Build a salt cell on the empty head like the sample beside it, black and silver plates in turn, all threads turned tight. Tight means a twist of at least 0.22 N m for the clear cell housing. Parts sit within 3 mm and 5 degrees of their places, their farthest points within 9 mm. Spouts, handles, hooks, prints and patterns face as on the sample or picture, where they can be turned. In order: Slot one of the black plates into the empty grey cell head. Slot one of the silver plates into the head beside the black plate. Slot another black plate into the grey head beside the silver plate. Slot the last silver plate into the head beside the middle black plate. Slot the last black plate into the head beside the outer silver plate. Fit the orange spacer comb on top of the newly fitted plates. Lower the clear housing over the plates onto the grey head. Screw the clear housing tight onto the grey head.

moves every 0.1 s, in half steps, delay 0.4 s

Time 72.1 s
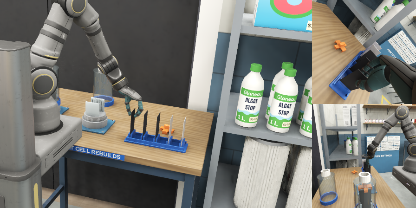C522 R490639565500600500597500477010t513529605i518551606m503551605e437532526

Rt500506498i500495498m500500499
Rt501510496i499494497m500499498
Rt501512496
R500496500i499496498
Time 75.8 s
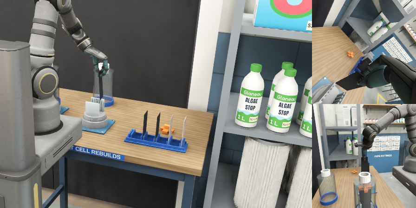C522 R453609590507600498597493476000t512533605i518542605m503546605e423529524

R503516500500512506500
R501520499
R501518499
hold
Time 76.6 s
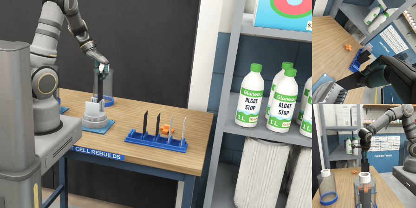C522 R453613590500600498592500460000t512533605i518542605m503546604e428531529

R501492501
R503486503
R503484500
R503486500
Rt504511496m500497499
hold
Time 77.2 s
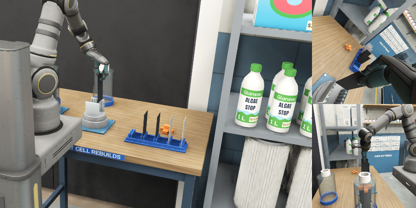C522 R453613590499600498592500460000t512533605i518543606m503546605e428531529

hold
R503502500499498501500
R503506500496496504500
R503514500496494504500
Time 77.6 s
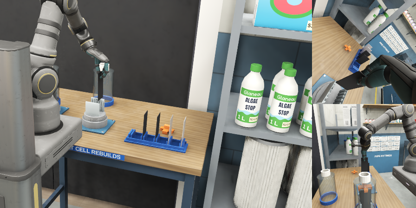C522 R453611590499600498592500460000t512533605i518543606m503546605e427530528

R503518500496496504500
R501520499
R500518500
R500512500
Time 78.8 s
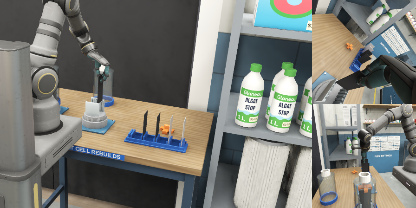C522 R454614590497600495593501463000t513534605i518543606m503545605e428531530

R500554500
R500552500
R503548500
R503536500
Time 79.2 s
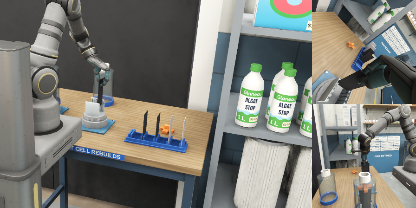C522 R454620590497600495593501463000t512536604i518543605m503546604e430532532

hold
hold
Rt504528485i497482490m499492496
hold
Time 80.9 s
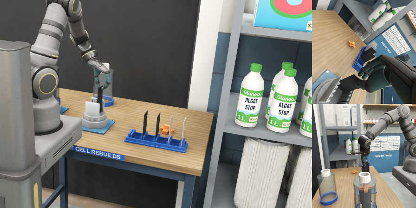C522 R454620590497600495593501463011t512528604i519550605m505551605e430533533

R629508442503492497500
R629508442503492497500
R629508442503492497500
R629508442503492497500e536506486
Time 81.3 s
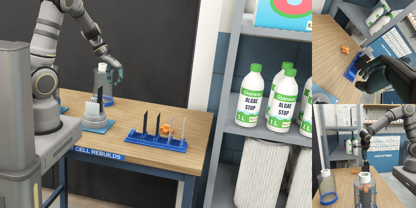C522 R470614582498600496594501466014t512526604i518552605m504553605e428530525

R629508442503492497500
R629510442503492497500
R626510442503492497500
R620514445501494499500
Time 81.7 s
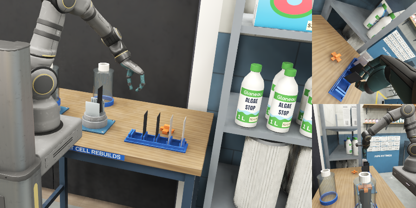C522 R492616573499600498595501470014t512526604i518552605m504553605e430529522

R603530452501494499500
R581548464
R551568478
R526578490t500502500i500498500m500498500
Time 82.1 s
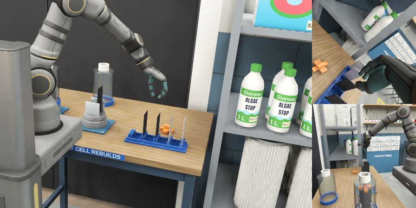C522 R514618563500600499597500475014t512526604i518552605m504553605e438531520

R509576498t500504500i500496500m500496500
R501568501
R499554501t500504500i500496500m500496500
R499544501t500503500i500495500m500496500e519518509
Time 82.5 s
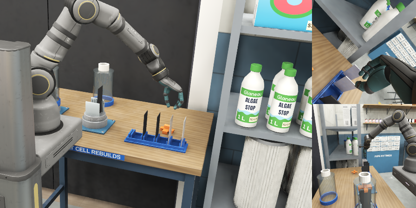C522 R527626556500600500597500477014t512526604i518552605m504553605e447536521

R499528501t500503500m500496500
Rt500503500i500495500m500496500
Rt500503500i500496500m500496500
Rt500501500m500498500
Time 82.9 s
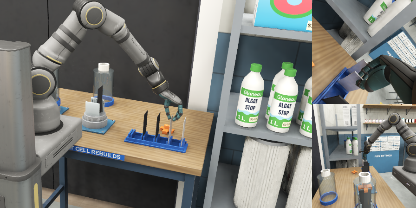C522 R528637556500600500597500477006t512530604i518548605m504548605e453540524

Rt501503499i500498499m500500499
Rt501508497i499496497m500499499
hold
Ri499495498m500498499
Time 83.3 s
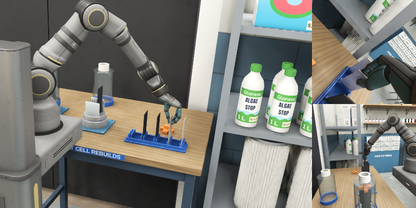C522 R528640556500600500597500477000t512532604i518544606m504544605e454541525

Rm500497499
Ri500494498
hold
hold
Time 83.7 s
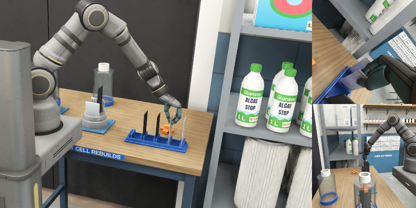C522 R528640556500600500597500477000t513533604i517544605m503545605e454541525

R499484501
R499464501
R499434501
R499412501
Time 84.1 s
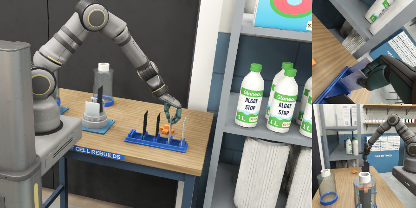C522 R528640556500600500597500477000t513533604i518543605m503544605e454541525

R499388501
R497374503500500497500
R488368511
R474378521
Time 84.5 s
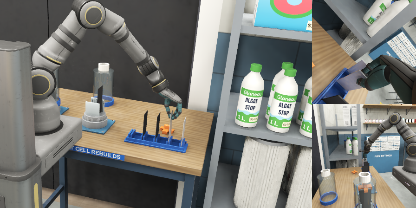C522 R528633556500600500597500477000t513533604i518543605m503544605e452539523

R446412544
R419450566499500499500
R400484580
R394498586
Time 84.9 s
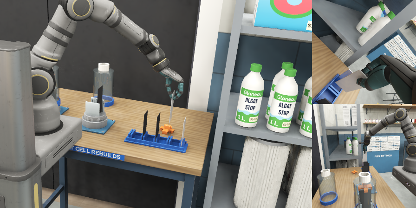C522 R527612557502600500597498477000t513533604i518543605m503544605e444533519

R394506586499500499500
R394508586
R394508586499500499500
R393508584e502506526
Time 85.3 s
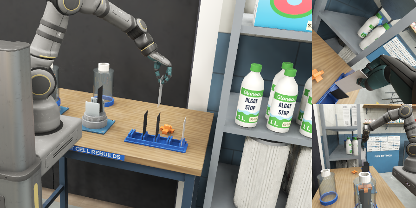C522 R511604570503600499597497477000t513533604i518543605m503544605e434530519

R394506586500500497500
R394506586
R393506587
R393506584
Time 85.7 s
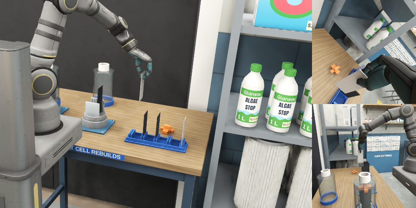C522 R495605582504600499597496477000t513533604i518543605m503544605e432530522

R396506573499500499500
R401506561
R402506544
R404506525
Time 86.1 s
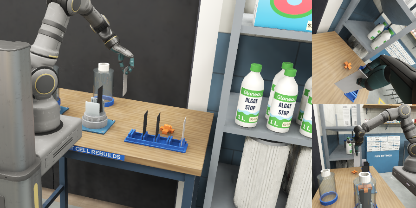C522 R476606597505600499597495477000t513533604i518543605m503544605e433532528

R424508491500500500500
R450510457
R476510430
R491510422
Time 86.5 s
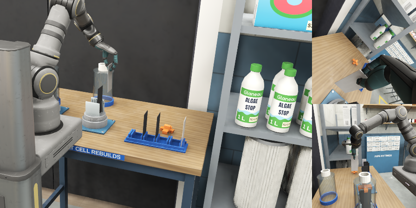C522 R459607607506600498597494477000t513533604i518543605m503544605e432535537

R498508429500500500500
R501506442
R502502466
hold
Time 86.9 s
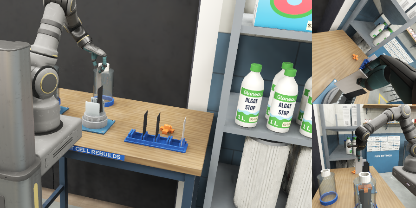C522 R450609600507600498597493477000t513533604i518543605m503544605e427533534

R503500497
hold
hold
R504504499497502500500
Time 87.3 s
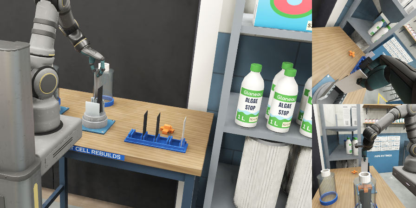C522 R450610591507600499597493477000t513533604i518543605m503544605e423529525

R507508499493502501500
R507514499493504501500
R507518499493502501500e519508518
R504522499
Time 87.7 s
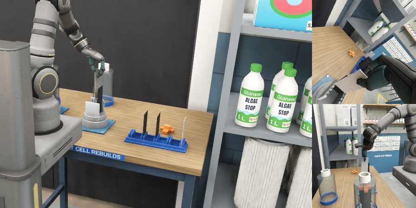C522 R450610591507600498597493477000t513533604i518543605m503544605e423529525

R504522499
R503516500
hold
hold
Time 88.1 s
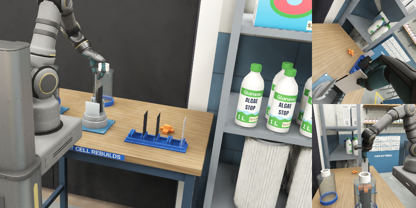C522 R451612590506600494597493475000t513533604i518543605m503544605e425530528

Rt500507498i499496499m500497498
hold
R500506500t500510497i499494498m501496498
R500514500t502518492i499488494m501493496
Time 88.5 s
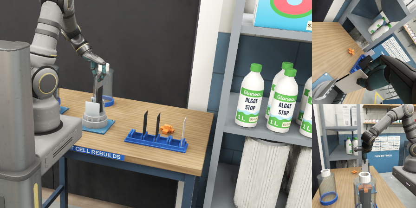C522 R451614590506600494597492476000t513533604i518543605m503544605e426531529

R500524500t503526487i499482491m501490495
R500534500i499482491
R501536501t504525487i500482491
R501528501
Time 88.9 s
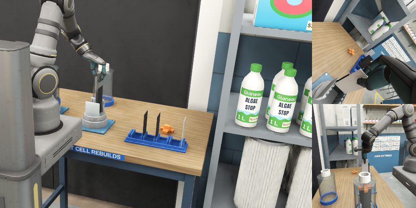C522 R451615590506600494597492476000t512534604i517543605m504544605e426531529

R500518500
hold
hold
hold
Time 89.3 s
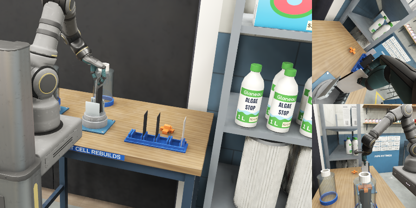C522 R451619590506600494597492476000t512535603i518543605m504544605e428531531

R503504500t502519491i499486493m500492496
R503500500t501507498i500495498m500497499
R503498500t500499500i500501500m500501500
R501494501t500499500i501501500
R500488500501496501500t500499500i500502500m500502500
R500476500500490500500t500498500i500502500m500502500
R501460499501480499500t500495500i500508500m500506500
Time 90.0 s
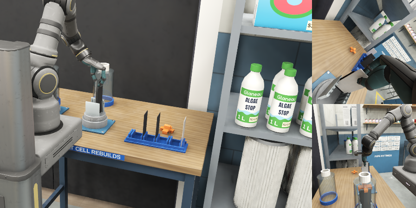C522 R451620590506600494597492476000t512534604i517543605m504544605e428532532

R500448500501472499500t501493500m500506500
R494456500504464499500t501496500
R489470497504460499500
R485488498504458499500
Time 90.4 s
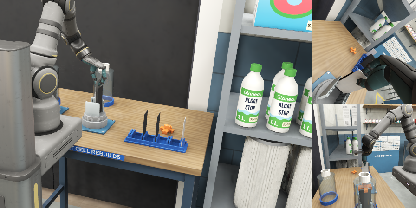C522 R451618590506600494597493478002t512532604i518546605m504546605e427531530

R483496496504458499500
R487502498503466500500t500499501
R490508498501476501500
R496516501501486501500
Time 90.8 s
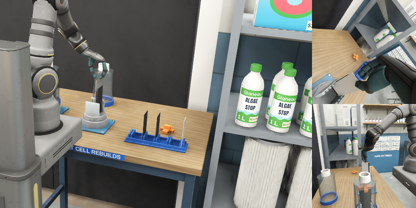C522 R450611590508600497600492496013t513527604i518553605m504552605e421528521

R499526501
R500530500
R500534500
R500538500m499502501
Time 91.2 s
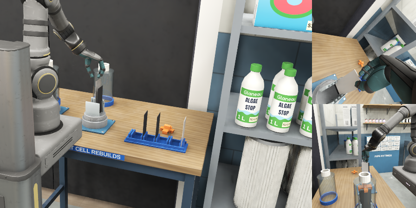C522 R447611590508600501598492519014t513526605i518553605m504552605e415526514

R501540501m499502502
R501538501m499503502
R501534501
R503526500i501503501m500504503
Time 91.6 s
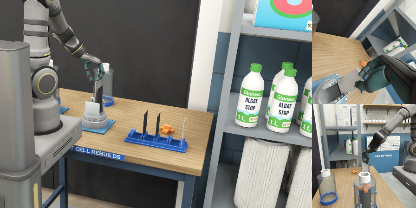C522 R447614590508600502598491520013t513526605i517551605m504551604e416526516

hold
hold
Rm500505504
hold
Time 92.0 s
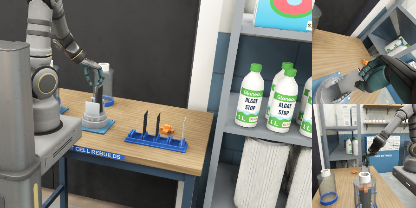C522 R447620590508600502597491521013t513525605i517551605m503551604e420527520

R503508500i500504501
R503496500m500506504
R506480497
R530466486500506503500i499503500m500506503
R561460472500514503500i499499499m500501500
R593472456500522503500i500498499m500497498
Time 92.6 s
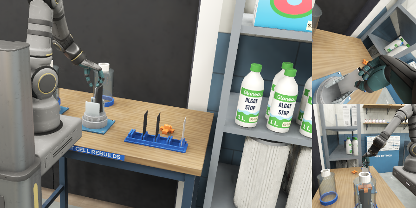C522 R447620590509600502597491521014t513525605i518552605m503551604e419527520

R613492446500528506500
R622506440500530506500m500497498
R626510439500530506500i500499500
R625510438500530506500
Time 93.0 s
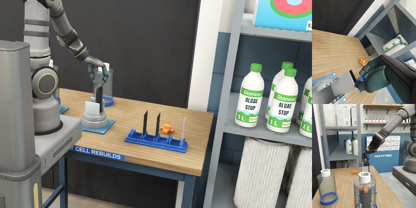C522 R453615587507600501598493516017t513525605i517554605m503556607e417527516

R626512439500532506500
R625512438500532506500
R620518442500530503500
R603532449500522503500
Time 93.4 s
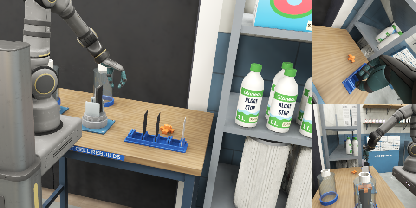C522 R473616577504600500600496499015t513525605i518553605m503553605e418526514

R578550461500514500500e563518518
R548568475500506500500
R525578488t500504499i500498500m500498500
R509574498t500507499i500496500m500495500
